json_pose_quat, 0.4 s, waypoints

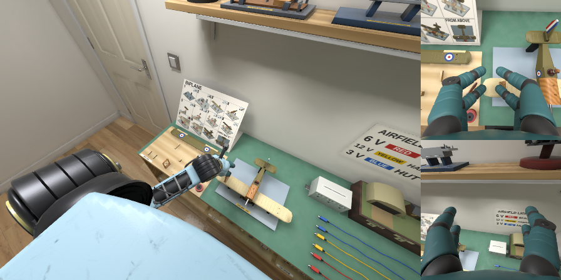R 443 -307 588, 94 18 -29, 17 -98 -5, 112, tips 19 -66 131, 19 66 131, -19 66 131, -19 -66 131. L 407 160 158, 59 0 -80, 0 -100 0, 16, tips 19 16 131, 19 -16 131, -19 -16 131, -19 16 131. Base. Head 33 52. Camera 114 39 729, 52 34 -79, 54 -84 0
{"right": {"position": [0.443, -0.307, 0.588], "rotation": [0.073, -0.802, -0.054, -0.590], "gripper": 0.112, "thumb": [0.019, -0.066, 0.131], "index": [0.019, 0.066, 0.131], "middle": [-0.019, 0.066, 0.131], "ring": [-0.019, -0.066, 0.131]}, "left": {"position": [0.407, 0.160, 0.158], "rotation": [0.001, 0.950, -0.002, 0.313], "gripper": 0.016, "thumb": [0.019, 0.016, 0.131], "index": [0.019, -0.016, 0.131], "middle": [-0.019, -0.016, 0.131], "ring": [-0.019, 0.016, 0.131]}, "base": [0.000, 0.000, 0.000], "head": [0.576, 0.907]}

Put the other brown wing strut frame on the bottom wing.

{"right": {"position": [0.444, -0.306, 0.588], "rotation": [0.072, -0.802, -0.055, -0.591]}, "left": {"position": [0.460, 0.249, 0.149], "rotation": [0.002, 0.950, -0.006, 0.311], "gripper": 0.015, "thumb": [0.019, 0.015, 0.130], "index": [0.019, -0.015, 0.130], "ring": [-0.019, 0.015, 0.131]}}
